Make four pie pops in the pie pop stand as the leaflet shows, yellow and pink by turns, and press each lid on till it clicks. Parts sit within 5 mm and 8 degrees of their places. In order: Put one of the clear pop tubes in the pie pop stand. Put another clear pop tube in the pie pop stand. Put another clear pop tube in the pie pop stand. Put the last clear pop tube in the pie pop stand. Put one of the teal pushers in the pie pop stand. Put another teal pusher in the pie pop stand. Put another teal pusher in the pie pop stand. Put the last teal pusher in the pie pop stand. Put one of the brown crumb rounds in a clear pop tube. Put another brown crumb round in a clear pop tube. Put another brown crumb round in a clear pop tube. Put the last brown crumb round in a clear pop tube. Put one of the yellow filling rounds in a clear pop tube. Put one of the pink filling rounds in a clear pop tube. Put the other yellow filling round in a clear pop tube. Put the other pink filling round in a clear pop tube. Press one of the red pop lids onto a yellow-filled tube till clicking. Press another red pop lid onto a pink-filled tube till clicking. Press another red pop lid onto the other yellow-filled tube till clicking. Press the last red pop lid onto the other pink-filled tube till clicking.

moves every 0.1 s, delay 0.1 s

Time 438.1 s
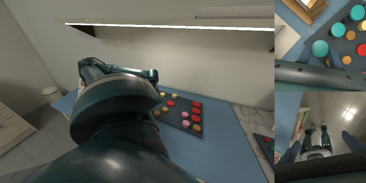C538 R579546213500600501526501403110e577504138 L516606368496594534599499513042e442549343 E575539

L472462523500499501500e481504484
L467467527e483505484
L464470530500498501500e483504484
L463472531e486503486
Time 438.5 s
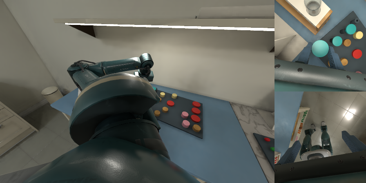C538 R579546213500600501526501403110e577504138 L504591378496594534599500514042e435551336 E575539

L462473531e490500489
L463475531e491492491
L462476532500499501500e492484493
L462478532e495487495
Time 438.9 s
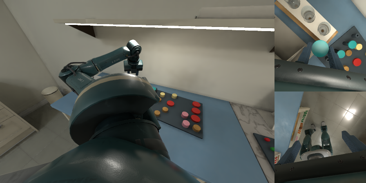C538 R579546213500600501526501403110e577504138 L487579393495594533599500515042e431548332 E575539

L460482534501498500500e497493497
L459489534e498497498
L458498534e499499499
L459504534500499501500e501498501
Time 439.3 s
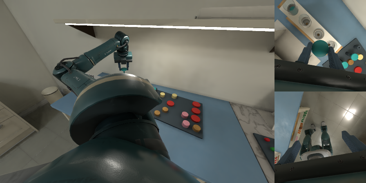C538 R579546213500600501526501403110e577504138 L472574405495594534599499517042e430546331 E575539

L461509533e504499505
L465509530e505500506
L474507522
L484505514
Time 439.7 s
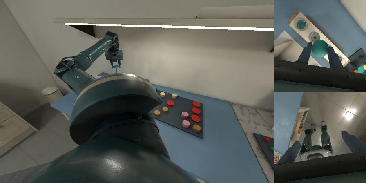C538 R579546213500600501526501403110e577504138 L457577418494594533598500518042e432546333 E575539

L494503506
L499501502
L500500500500499500500
hold
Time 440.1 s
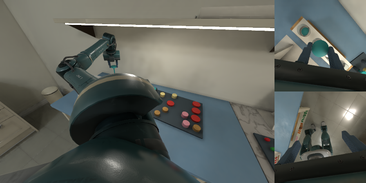C538 R579546213500600501526501403110e577504138 L454578421494594534598500518042e432545334 E575539

hold
L499506500
L498514500500500499500
L497525499499500498500
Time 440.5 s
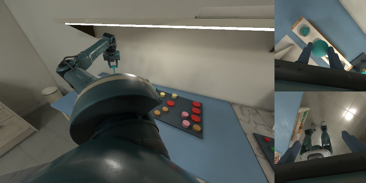C538 R579546213500600501526501403110e577504138 L454580421494594534598500518042e431546333 E575539

L497532499499500498500e497513495
L498537499e498516496
L499537500
L500532500
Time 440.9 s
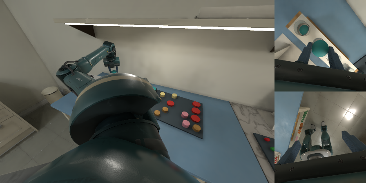C538 R579546213500600501526501403110e577504138 L453593421496594533598498519042e431551332 E575539

L500524500
L500515499
L500507499500501499516
L500502500
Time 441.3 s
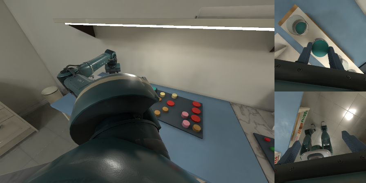C538 R579546213500600501526501403110e577504138 L453602420496594533598498519042e430553331 E575539

L500500500500500500500
hold
hold
hold
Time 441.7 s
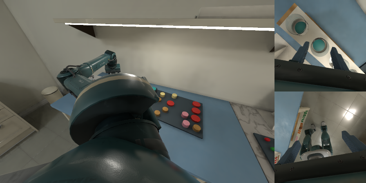C538 R579546213500600501526501403110e577504138 L453602420496594533598497518058e430553331 E575539

L501494500
L505487498e500499500
L516481492500501500500e499498499
L528480486500502500500e499495500
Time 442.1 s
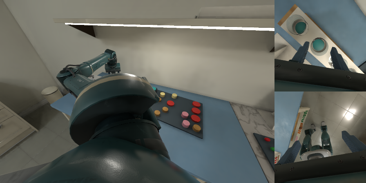C538 R579546213500600501526501403110e577504138 L454599420496594533598497518058e430552331 E575539

L538481482500504500500e499494500
L545485479500506500500e501496502
L548489477500508501500e503498504
L548492477500508501500e505499506
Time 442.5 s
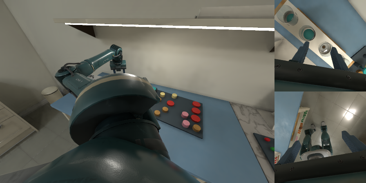C538 R579546213500600501526501403110e577504138 L473591410498594533600498510058e430551331 E575539

L548495477500508500500e507500508
L549498477500508500500e509500510
L549502477500508500500
L549506477500509500500
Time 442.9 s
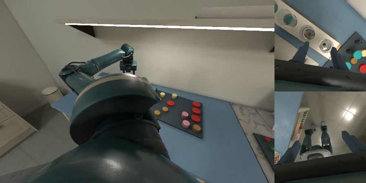C538 R579546213500600501526501403110e577504138 L493590400501594534600499498058e434550335 E575539

L548509477500509500500
L547513477500508500500e517498516
L543522479500507500500e517501515
L538530481500507500500
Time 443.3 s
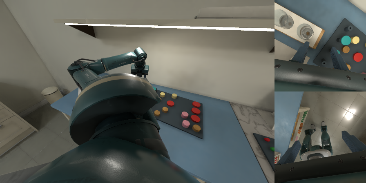C538 R579546213500600501526501403110e577504138 L510594392504594534599500488058e441549342 E575539

L534532484500506500500
L530531485500505500500
L522523489500504499500
L514514493500503499500
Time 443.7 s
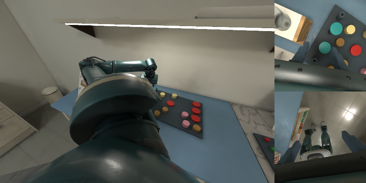C538 R579546213500600501526501403110e577504138 L524607385506594534598501480058e448547347 E575539

L506506497
hold
hold
hold
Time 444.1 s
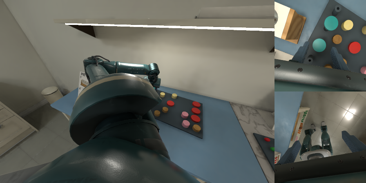C538 R579546213500600501526501403110e577504138 L526609384508594534598500479058e449547348 E575539

L500507501
L500514502
L500521502e504502502
L500523501e503502502
L500518500500501500500
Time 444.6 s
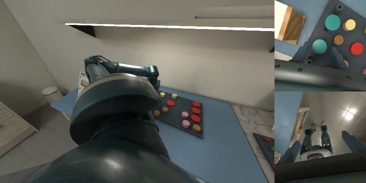C538 R579546213500600501526501403110e577504138 L526616385507594534598500479058e451547349 E575539

L499509500
L500503500
hold
hold
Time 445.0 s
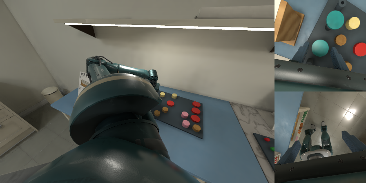C538 R579546213500600501526501403110e577504138 L526620385508594534598500478058e451547349 E575539

L500500500500500500477
hold
hold
hold
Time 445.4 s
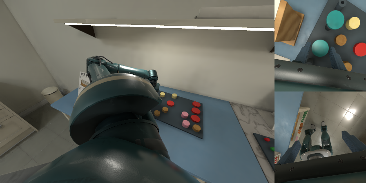C538 R579546213500600501526501403110e577504138 L526620385508594534598500478042e451547349 E575539

hold
hold
L500500500500500500493
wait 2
L500493500
L500484500
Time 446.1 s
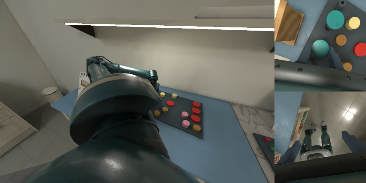C538 R579546213500600501526501403110e577504138 L526618385508594534598500478042e451547349 E575539

L500469500
L499458501500499500500e494503496
L491452505e490506493
L482452510e487505491
